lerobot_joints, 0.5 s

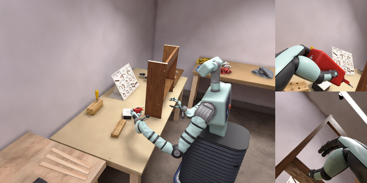R joints 23 41 -65 122 -76 -82 130, 423 -90 879, 98 19 -10, 10 1 100, 46, tips 13 10 104, 18 69 106, 4 68 105. L joints 23 31 14 99 111 -57 25, 571 257 925, 22 -94 -25, -94 -13 -32, 33, tips 28 -17 104, 14 -67 106, 2 -59 104. Torso joints 172. Base. Camera -50 1363 1787, 43 -77 -47, -86 -51 4
{"right_j1.pos": 22.9, "right_j2.pos": 40.8, "right_j3.pos": -64.7, "right_j4.pos": 121.9, "right_j5.pos": -76.4, "right_j6.pos": -82.2, "right_j7.pos": 130.3, "right_grip.pos": 57, "right_thumb_x.pos": 12.6, "right_thumb_y.pos": 10.0, "right_thumb_z.pos": 104.0, "right_index_x.pos": 17.6, "right_index_y.pos": 68.7, "right_index_z.pos": 105.6, "right_middle_x.pos": 3.7, "right_middle_y.pos": 68.4, "right_middle_z.pos": 105.0, "left_j1.pos": 23.2, "left_j2.pos": 31.4, "left_j3.pos": 14.2, "left_j4.pos": 98.9, "left_j5.pos": 111.0, "left_j6.pos": -57.2, "left_j7.pos": 25.0, "left_grip.pos": 41, "left_thumb_x.pos": 28.1, "left_thumb_y.pos": -17.4, "left_thumb_z.pos": 104.0, "left_index_x.pos": 14.2, "left_index_y.pos": -66.5, "left_index_z.pos": 105.8, "left_middle_x.pos": 2.2, "left_middle_y.pos": -59.5, "left_middle_z.pos": 103.9, "t1.pos": 172.3, "forward.pos": 0.0, "left.pos": 0.0, "turn_left.pos": 0.0}

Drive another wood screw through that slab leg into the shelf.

{"right_j1.pos": 23.7, "right_j2.pos": 40.7, "right_j3.pos": -64.0, "right_j4.pos": 120.1, "right_j5.pos": -76.1, "right_j6.pos": -81.8, "right_j7.pos": 131.7, "right_grip.pos": 57, "right_thumb_x.pos": 12.4, "right_thumb_y.pos": 9.8, "right_thumb_z.pos": 103.9, "right_index_x.pos": 18.0, "right_index_y.pos": 69.0, "right_index_z.pos": 105.5, "right_middle_x.pos": 3.7, "right_middle_y.pos": 68.1, "right_middle_z.pos": 105.0, "left_j1.pos": 19.1, "left_j2.pos": 15.3, "left_j3.pos": 18.2, "left_j4.pos": 94.6, "left_j5.pos": 125.8, "left_j6.pos": -60.8, "left_j7.pos": 9.3, "left_grip.pos": 22, "left_thumb_x.pos": 26.2, "left_thumb_y.pos": -40.4, "left_thumb_z.pos": 97.4, "left_index_x.pos": 15.4, "left_index_y.pos": -60.4, "left_index_z.pos": 105.4, "left_middle_x.pos": 3.4, "left_middle_y.pos": -51.6, "left_middle_z.pos": 101.7, "t1.pos": 172.6, "forward.pos": 0.1, "left.pos": 0.0, "turn_left.pos": 0.0}
